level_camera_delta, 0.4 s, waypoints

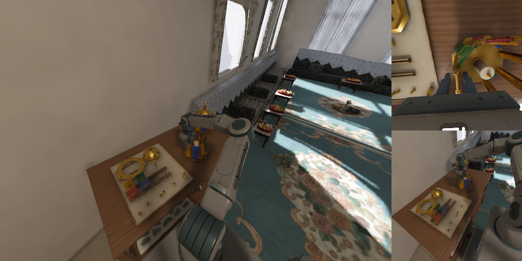R -45 662 674, 0 100 0, 74 0 68, 30. Base. Camera 796, 1 61 79, 100 -1 0

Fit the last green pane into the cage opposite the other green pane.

R486389489499523499500 B500500500
